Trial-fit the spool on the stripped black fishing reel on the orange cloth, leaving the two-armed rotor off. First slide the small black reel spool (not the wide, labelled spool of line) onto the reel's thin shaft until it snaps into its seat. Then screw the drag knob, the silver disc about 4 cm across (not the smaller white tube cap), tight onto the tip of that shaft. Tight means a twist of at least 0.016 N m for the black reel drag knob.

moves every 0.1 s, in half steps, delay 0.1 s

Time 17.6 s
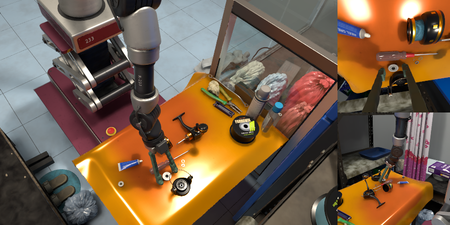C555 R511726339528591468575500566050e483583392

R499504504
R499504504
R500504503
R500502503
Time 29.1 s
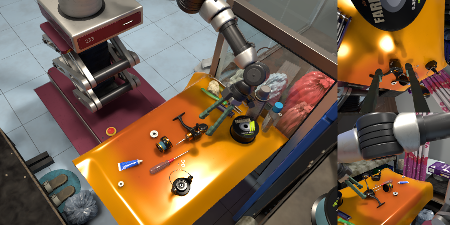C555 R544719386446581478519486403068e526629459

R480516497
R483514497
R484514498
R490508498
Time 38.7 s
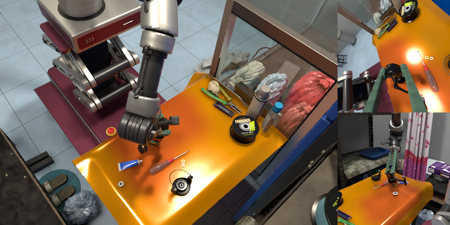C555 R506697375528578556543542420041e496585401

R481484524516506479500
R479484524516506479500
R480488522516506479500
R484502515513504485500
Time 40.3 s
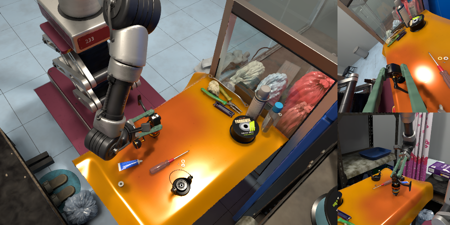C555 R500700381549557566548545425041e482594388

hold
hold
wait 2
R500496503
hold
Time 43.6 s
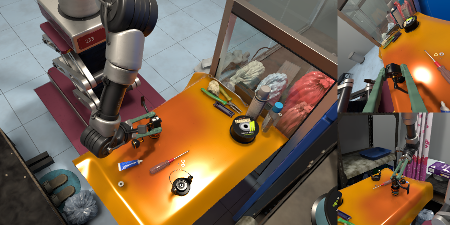C555 R500703381558557558538545419041e481594387

R497500500500538500500
R497500500500538500500
R496500499500536500500
R496498499500536500500
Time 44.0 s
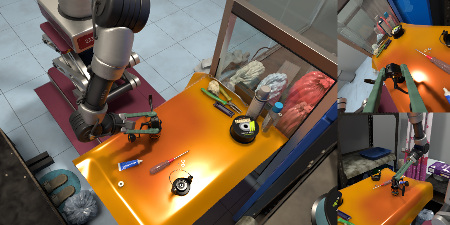C555 R499703380573556539513545412041e477590386

R497500500500538500500
R497500500500536500500
R497500500501536501500
R496498501501538501500
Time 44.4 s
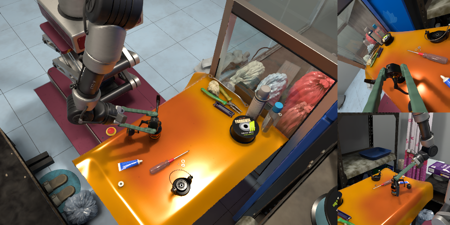C555 R499704380581557514483545412041e473586385

R496500501500536500500
R494500500501536499500
R496500501501536499500
R496498501501536501500
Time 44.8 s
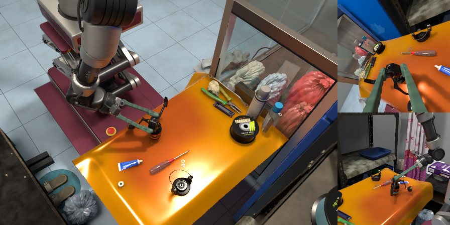C555 R498704379582556490459545421041e470585384

R496498501501536501500
R499500501501536499500
R497500503501536499500
R497500503501536499500
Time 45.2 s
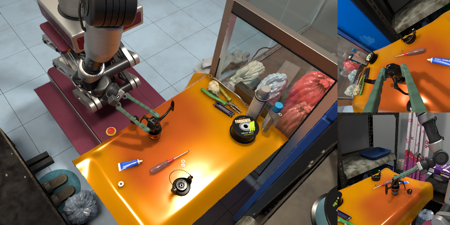C555 R498703379576557469440545433041e471586384

R497498503501536499500
R497500503501536499500
R497500503501536499500
R497500503501536499500
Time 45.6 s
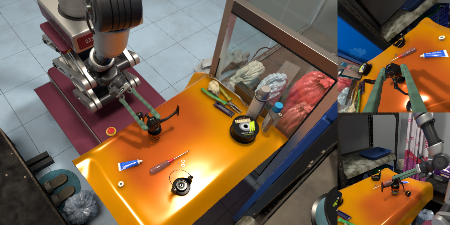C555 R497703379565557449424545453041e473588384

R499500504501538499500
R497500506501538499500
R497500503501536499500
R497500503501536499500
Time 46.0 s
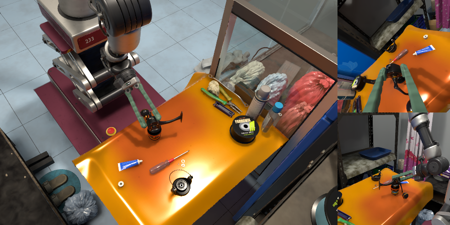C555 R497704380545557431413545480041e479592387

R497498503500538497500
R497500503500538497500
R497500503501538499500
R497500503501536499500
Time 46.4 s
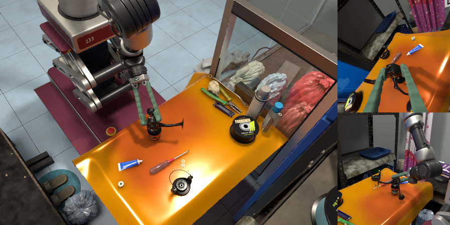C555 R496703380523557421411545507041e483593389

R497500503501536499500
R496500504499536499500
R496498504499536499500
R497498503500538500500
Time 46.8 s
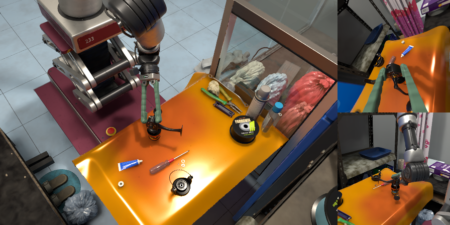C555 R496704381500557418416545531041e486594391

R497500503501538499500
R499500504499536499500
R499500504499536499500
R499498504501536499500
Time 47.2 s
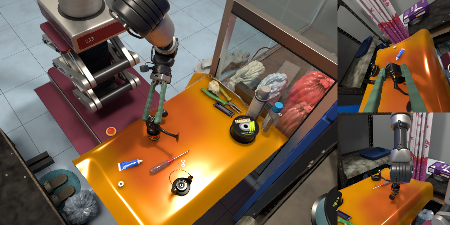C555 R496704381479557420427545551041e488595392

R499498504501538499500
R499500504499536499500
R499500504499536499500
R500500503499536499500
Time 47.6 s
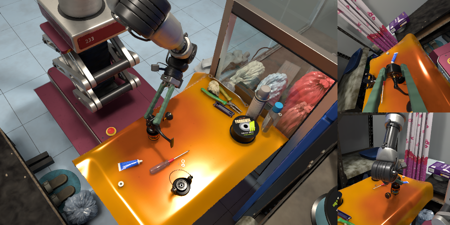C555 R496704382457557430445545570041e488596392

R500498503499538499500
R500498503499538499500
R499498504499536499500
R499500504499534499500
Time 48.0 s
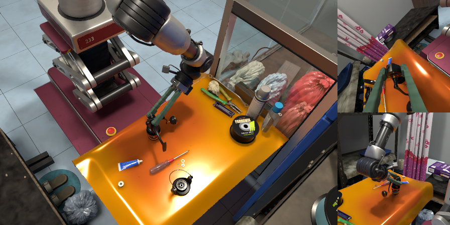C555 R496703383437558448471544585041e488599392

R500500503499524499500
hold
hold
R499490501
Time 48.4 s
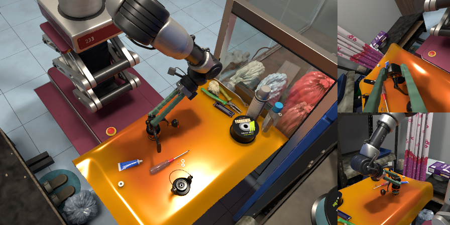C555 R496703383432558455481545587041e488600391

R497484500
R497482500499496501500
R499486501497488503500
R500492500497478503500e507508504
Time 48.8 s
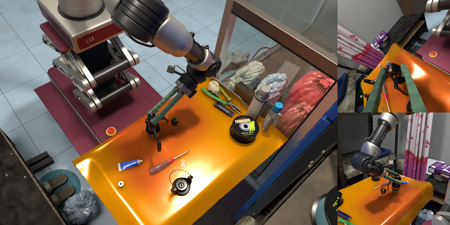C555 R496701383433557453478545587041e487598391

R499496499499468501500
R496496499500458503500
R499496499500450503500
R499496499499446501500e504494504
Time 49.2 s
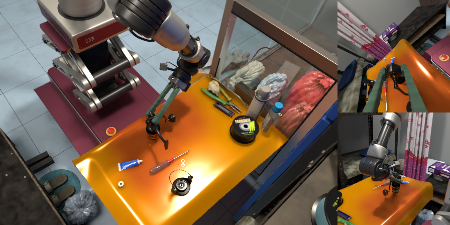C555 R496701382451556433451545574041e489595393

R497496497499446501500
R496498499499448501500
R499498499499448501500
R499498499499446501500e494494494
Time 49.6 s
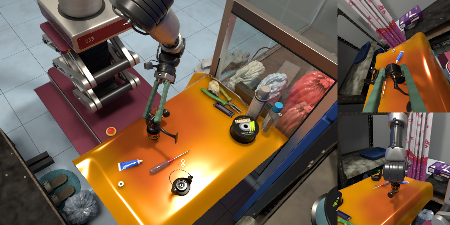C555 R496701381482555418425546547041e490592394

R499496499501448501500
R499498499501448501500
R500498497499446501500
R500496497499446501500e479500487
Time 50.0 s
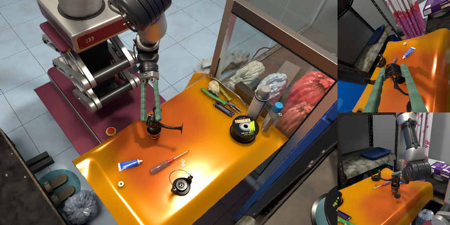C555 R496701380512555417413545518041e488591393

R501496499500448500500
R501498499500446500500
R503498500500446500500
R503498500501446501500
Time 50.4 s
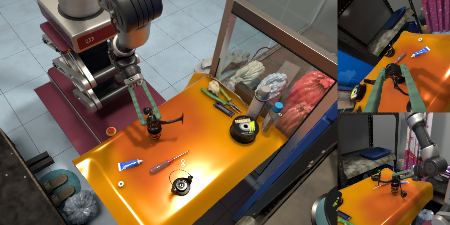C555 R497701379547555431414545477041e482590389

R503498500500446500500
R504498501500446500500
R504498501500446500500
R503496503500446500500
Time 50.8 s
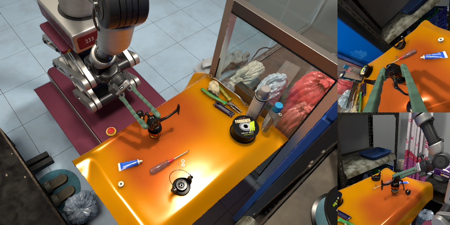C555 R497701379571555456430545444041e475586386

R503496503500446500500e490488498
R503496503499446501500
R504498504499446501500
R503498503500446500500e508508503
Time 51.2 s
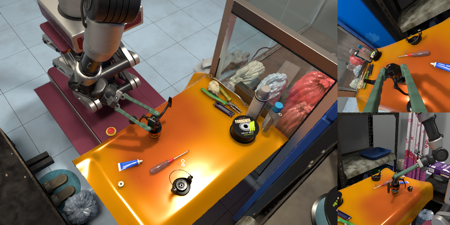C555 R498701379582556484455545423041e472584385

R503498503500446500500
R503496506500446500500
R503496506500446500500
R503498506500446500500
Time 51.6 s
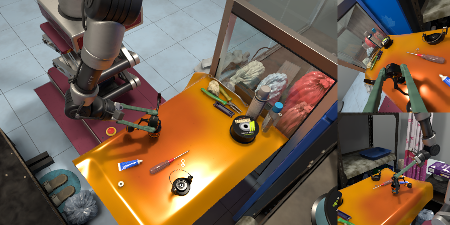C555 R499701379580556523495545411041e474585385

R503498506500448500500
R501498504500448500500e527546505
R501498504500448500500
R501502507500456500500
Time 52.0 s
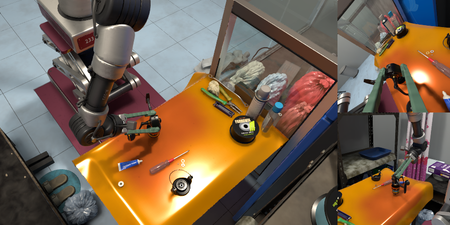C555 R499701380566556550527545415041e477589386

R500504506499464499500
R499506504499474499500
R500506503500484500500
R499504501
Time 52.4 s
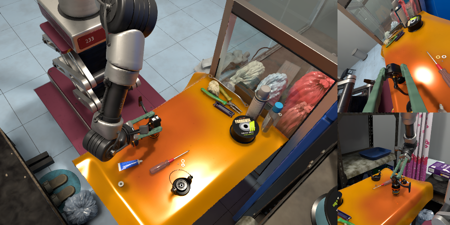C555 R500702380551556565547545424041e480595387

R499502501
hold
hold
R499498501500502500500
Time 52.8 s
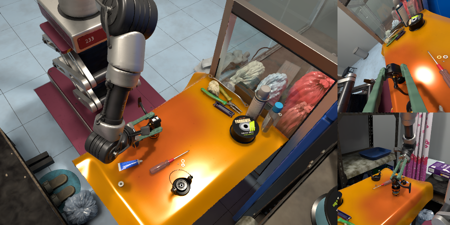C555 R500703380550556566548545425041e481596387

R497498500500516500500
R497500500500530500500
R496500499499536499500
R497500500500538500500
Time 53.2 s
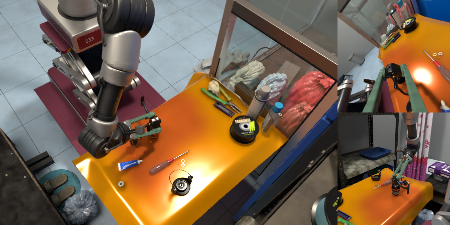C555 R500703380562556555533544417041e478593386

R499498499500538500500
R497500500500536500500
R496500499500536500500
R496500499503536500500
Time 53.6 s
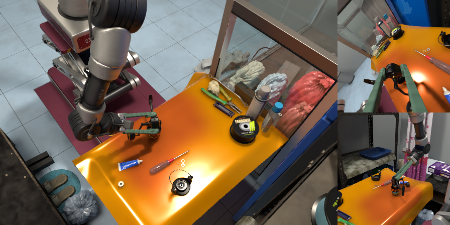C555 R499703380576556534508544411041e474588385

R496500499501538499500
R496500501500538500500
R496498501501536501500
R497500500501536501500
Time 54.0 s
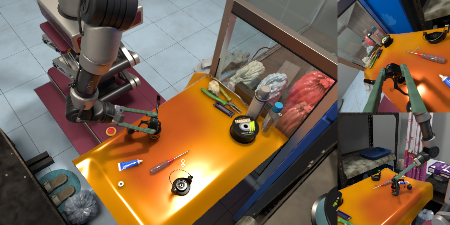C555 R499703379583555511482544412041e470586383

R496500501500536500500
R496500501501536499500
R496500501501536499500
R497498503500538500500
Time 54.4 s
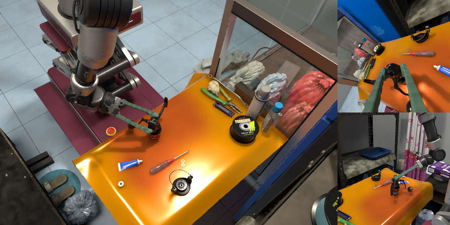C555 R498704379582555487458544421041e468585383

R497498503501536499500
R497500503501536499500
R497500503501536499500
R497500503501536499500
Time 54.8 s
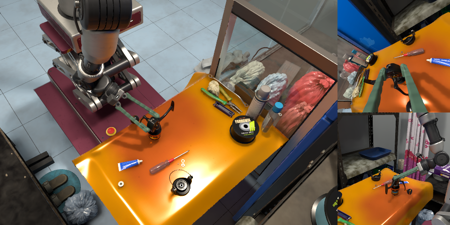C555 R497703379575555464437544436041e469587382

R497500503501536499500
R497500503501538499500
R497498503501538499500
R499498504501536499500
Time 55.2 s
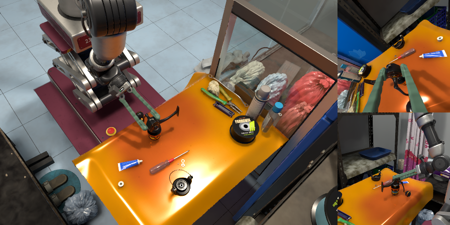C555 R497703379564555446423545455041e471590383

R497500503501536499500
R497500503500538497500
R497500503499538499500
R499500504500536500500
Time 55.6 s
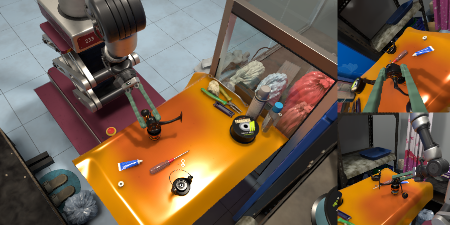C555 R496703380543555428412545481041e476595385

R497500503501536499500
R496500504500538497500
R496500504500538497500
R499500504501536499500
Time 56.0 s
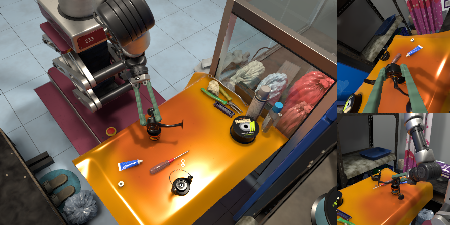C555 R496703380521555419411545507041e480598387

R497500503501536499500
R497500503500538497500
R497500503499538499500
R499500504499536499500
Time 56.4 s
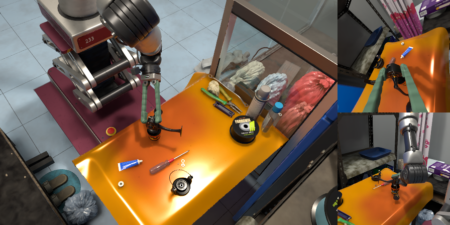C555 R496703381497555416417545533041e483599388

R499498504500536497500
R499498504500536497500
R499500504499536499500
R499500504499536499500
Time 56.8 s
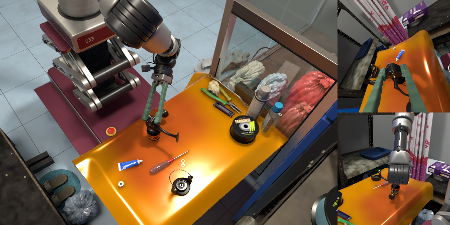C555 R496703381473555421430545555041e484601389

R497500503499536499500
R497498503500538497500
R500498503500538500500
R500500503500536500500
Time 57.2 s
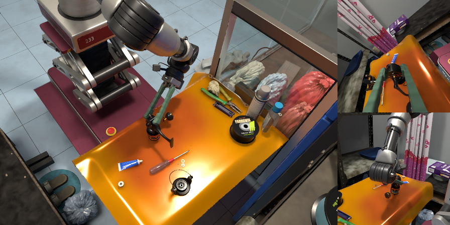C555 R496703382451555432449545573041e485603389

R499500504499536499500
R499498504499536499500
R500498503499536499500
R500500503499534499500
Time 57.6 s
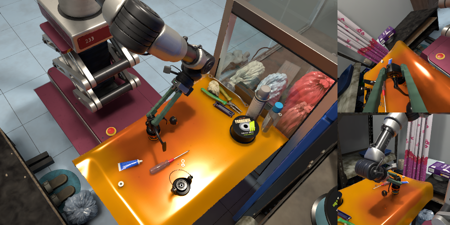C555 R496703383434555448471545584041e485606389

R499500501499522499500
hold
R499498501
hold
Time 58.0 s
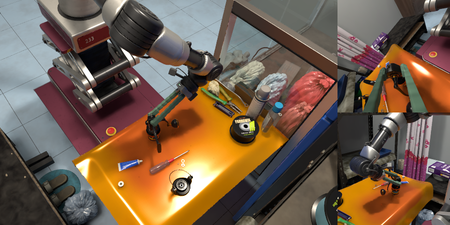C555 R496704383430555455480546587041e485607389

hold
R499490501
R499484501e511496506
R499484501500494500500
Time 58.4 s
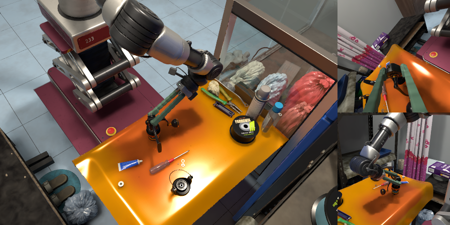C555 R496703383430555455480546587041e485607389

R499486501500488500500e520484514
R499492501500478500500e524476519
R499494501500468500500e528474523
R499494499500456500500
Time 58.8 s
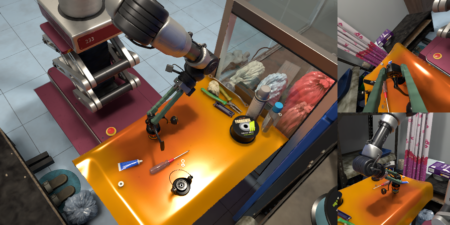C555 R496701382437555446469546583041e487600391

R497496497499450501500
R496498499499448501500
R499498499501446501500
R499496499501448501500e496494499
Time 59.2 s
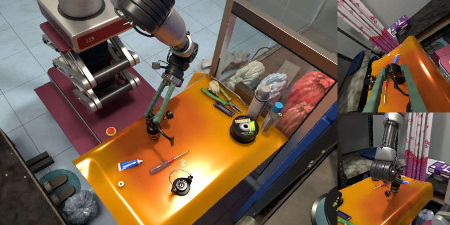C555 R496701382466555424436546561041e491593395

R499496499500448500500
R497498497499448501500
R499498499500448503500
R499498499501448501500e483500489
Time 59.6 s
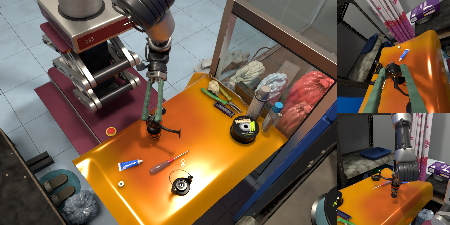C555 R496701381499555416416545531041e490591395

R500496497500448500500
R500496497500446500500
R501498499499446501500
R501498499500446500500
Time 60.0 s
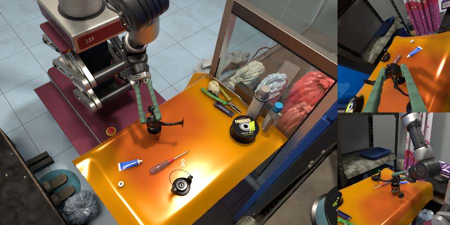C555 R496701380532555423411545495041e486591392

R501498499501446501500e454488473
R501498499500448500500
R503498500500446500500
R504498501500446500500
